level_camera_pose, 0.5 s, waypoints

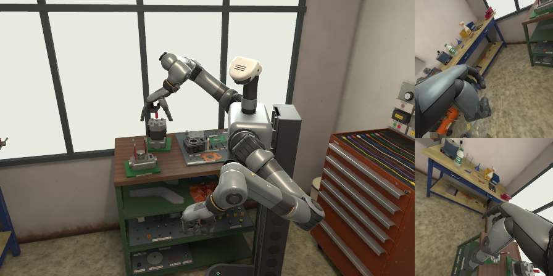R -206 491 1228, 0 100 0, -100 0 6, 71, tips 17 -13 122, 29 105 124, 6 44 75, -13 40 67. L -19 673 739, 0 100 0, 97 0 -25, 10, tips 18 -28 107, 26 -65 109, 6 -44 75, -13 -40 67. Camera 957, 1 43 90, 100 -2 0
R448623557500600500400500506071t500500500i500500500m500500500r500500500 L495668435500600500597500475010t500500500i500500500m500500500r500500500

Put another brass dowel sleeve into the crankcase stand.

R448633546521586453402518490071m500500499r501500501
